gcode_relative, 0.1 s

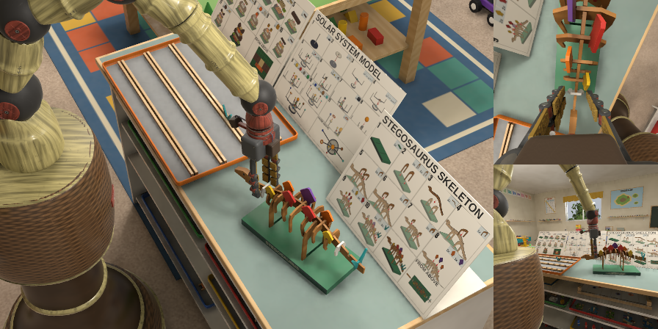R 594 -65 124, 4 -6 -100, -69 -72 2, 46. Camera 462 -1217 1466, 5 67 -74, 100 -9 -1

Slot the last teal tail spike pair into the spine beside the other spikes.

G91 G1 X0.4 Y-0.4 Z9.0
